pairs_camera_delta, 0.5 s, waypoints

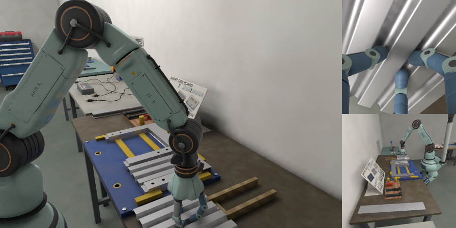R 40 288 712, 1 93 37, 49 32 -81, 27, tips 0 -25 146, 15 13 144, -16 13 144. Base. Camera 1347, -1 -93 -37

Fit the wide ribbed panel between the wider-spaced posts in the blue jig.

position x=-1 y=-13 z=-5 rotation rx=-0.2 ry=+0.0 rz=+0.1 grip=-21 thumb thumb_x=+0 thumb_y=+16 thumb_z=-6 index index_x=-11 index_y=-11 index_z=-6 middle middle_x=+11 middle_y=-10 middle_z=-6
